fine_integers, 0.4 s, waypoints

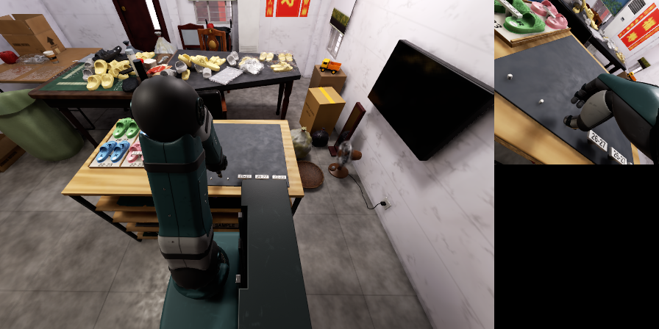R 65 -424 74, 0 0 -100, -2 -100 0, 29, tips 15 25 124, 21 69 125, 4 69 125. Base. Head -90 50. Camera -60 96 746, 0 -64 -77, -100 0 0
6497,-42391,7359,-31409,333,33,2905,1508,2507,12442,2094,6881,12541,384,6944,12518,0,0,0,-15702,8724

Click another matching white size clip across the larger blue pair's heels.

6464,-42393,7357,-31426,301,-3,2915,1523,2510,12442,2085,6884,12528,382,6989,12555,-8047,-11,30,-15694,8725
